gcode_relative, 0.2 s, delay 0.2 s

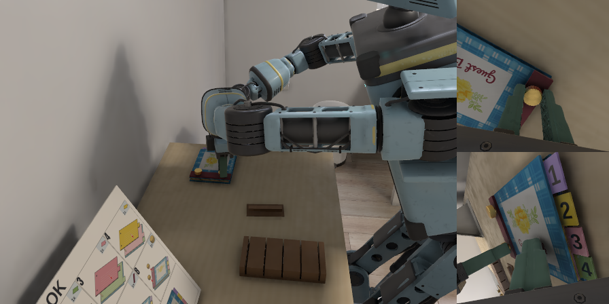R 521 -164 828, 12 82 -57, -7 -56 -82, 0. L 500 -51 837, 1 1 -100, -34 94 1, 21. Base. Camera 270 978 1537, 17 -84 -52, -98 -19 -2

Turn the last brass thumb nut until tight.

T2 G91 G1 X0.0 Y0.0 Z0.0 A0.0 B0.0 C-0.2 S35.8
